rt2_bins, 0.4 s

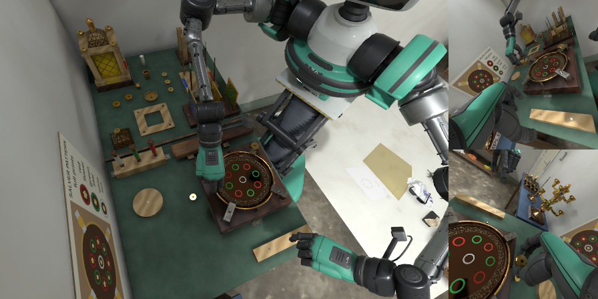R 549 12 155, -1 0 -100, 63 78 -1, 21, tips 15 27 124, 24 63 125, 5 64 125, -10 42 56, -22 42 51. L 516 320 178, 5 -18 -98, -24 95 -18, 48, tips 15 -4 125, 15 -89 125, 6 -44 74, -9 -40 66, -21 -39 59. Base. Camera 755 188 805, -40 -31 -86, -71 70 8

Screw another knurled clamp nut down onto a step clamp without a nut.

0 149 181 111 128 128 91 238 128 128 128 128 128 128 128 128 128 128 128 128 128 128 128 128 128 128 128 128 128 130 128 128 128 128 128 128 128 128 128 128 128 128 128 128 128 128 128 128
